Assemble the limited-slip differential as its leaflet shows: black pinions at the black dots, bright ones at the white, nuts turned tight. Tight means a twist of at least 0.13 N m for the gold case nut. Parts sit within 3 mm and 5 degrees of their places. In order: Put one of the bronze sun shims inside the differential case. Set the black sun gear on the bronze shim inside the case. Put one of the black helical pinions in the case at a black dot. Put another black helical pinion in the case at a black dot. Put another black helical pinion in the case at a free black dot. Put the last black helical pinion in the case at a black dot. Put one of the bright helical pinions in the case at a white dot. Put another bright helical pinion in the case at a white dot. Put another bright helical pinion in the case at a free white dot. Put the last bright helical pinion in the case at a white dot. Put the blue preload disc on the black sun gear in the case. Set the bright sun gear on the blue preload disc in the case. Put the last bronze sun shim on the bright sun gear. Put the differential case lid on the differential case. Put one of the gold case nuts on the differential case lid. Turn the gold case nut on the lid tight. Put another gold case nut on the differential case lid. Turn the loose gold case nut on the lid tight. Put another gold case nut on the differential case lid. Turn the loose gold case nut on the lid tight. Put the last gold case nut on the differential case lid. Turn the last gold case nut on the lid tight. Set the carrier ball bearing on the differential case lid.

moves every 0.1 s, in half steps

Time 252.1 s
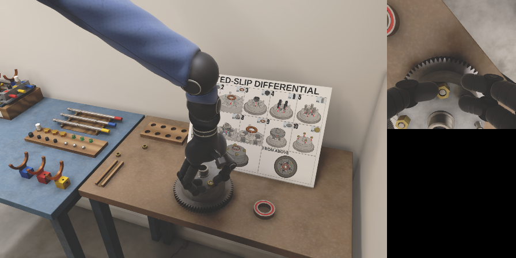C535 R500660410500600500408500460026t500472660i515521660m485520660e413504400

R523500473t500509497
R539498490e546510501
R535498508t500501500
R521498522t500498501
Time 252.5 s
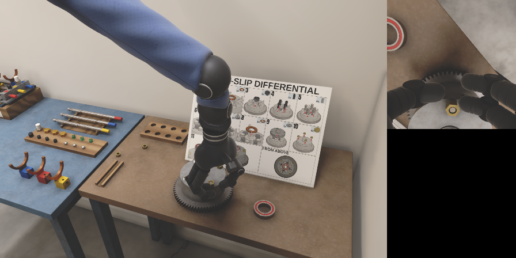C535 R507661408500600500408500460018t500481658i515521660m485520660e419505399

R503496530
R494496533
R484496534m500491497
R477498529m500488496
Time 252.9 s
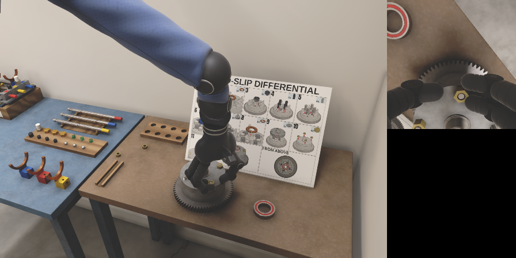C535 R505661414500600500408500460023t500478659i515521660m485527662e418506400

R468498518m500489496
R461496512m500495498
R467498496m500501501
R481496476
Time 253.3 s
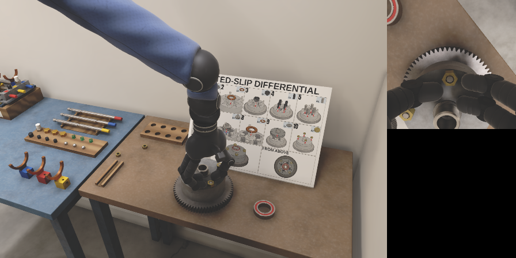C535 R500661416500600500408500460018t500478659i515521660m485517659e413505400

R494496466m500503501
R503498459
R507500457t500505497
R510500461t500508497m500501500e526504499
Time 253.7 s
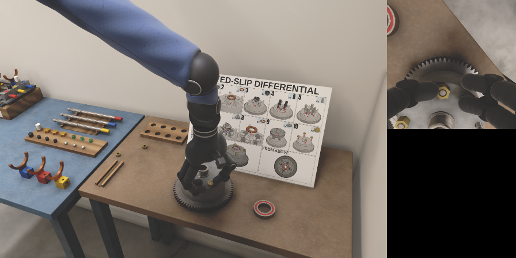C535 R500661410500600500408500460025t500473661i515521660m485520660e413504400

R523498473t500508497e536506500
R539496488e544512501
R535498506t500501500e539516504
R519500522t500498501e523514506
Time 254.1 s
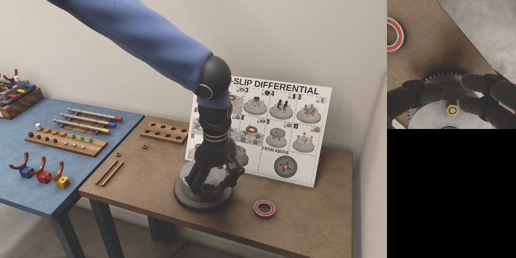C535 R506661407500600500408500460018t500480658i515521660m485520660e419505399

R503496530
R496494535m500496499
R486496534m500491497
R477498529m500488496
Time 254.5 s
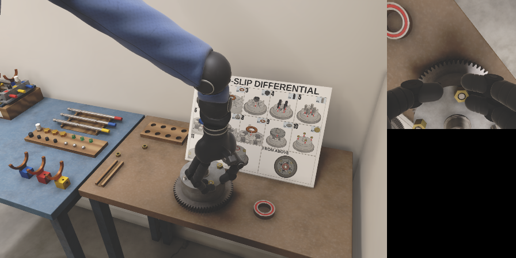C535 R506661414500600500408500460023t500478659i515521660m485527662e418506400

R468498518m500489496
R459496513m500495499
R467496496m500501501
R481496476
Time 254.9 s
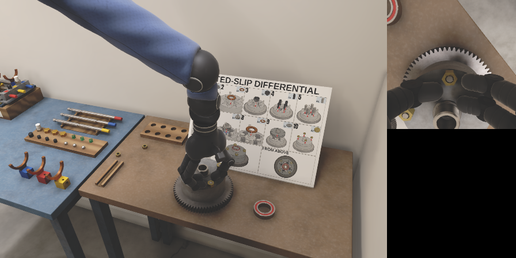C535 R500661417500600500408500460019t500478659i515521660m485517659e413505400

R498496464m500503501
R506498461t500502499
R513500476
R514500498t500507497
